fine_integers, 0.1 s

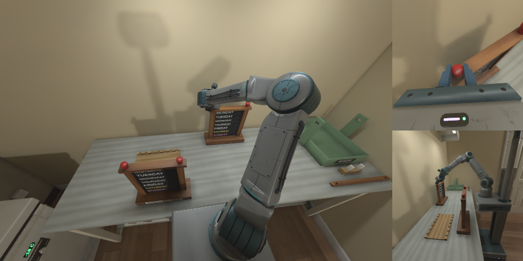R 677 -67 327, 65 -40 -64, -53 -85 -1, 26. Base. Camera 4 139 800, 70 -10 -71, -14 -99 0
67717,-6742,32675,25516,-7418,11925,2557,0,0,0

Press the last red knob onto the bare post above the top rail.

67723,-6742,32766,25537,-7429,11900,4,-1,-1,2
